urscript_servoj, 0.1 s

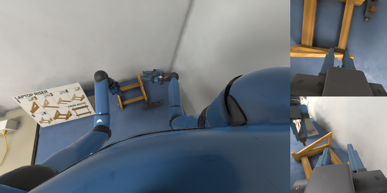R joints 20 8 93 75 -79 -92, 579 -168 226, 53 82 -21, 84 -48 25, 42. L joints -14 20 95 18 -111 -68, 522 41 165, -3 -29 -96, -100 -1 3, 23. Torso joints 724. Base. Camera 91 -20 851, 44 -14 -89, -31 -95 0
servoj([0.3420, 0.1320, 1.6166, 1.3169, -1.3828, -1.6000]) # right
rq_move(140) # right
servoj([-0.2404, 0.3441, 1.6572, 0.3157, -1.9385, -1.1912]) # left
rq_move(193) # left
set_torso([0.724])
set_base([0.000, 0.000, 0.0000])

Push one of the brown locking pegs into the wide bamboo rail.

servoj([0.3417, 0.1326, 1.6155, 1.3167, -1.3824, -1.6001]) # right
servoj([-0.1425, 0.3961, 1.5640, 0.3093, -1.9286, -1.2978]) # left
rq_move(253) # left
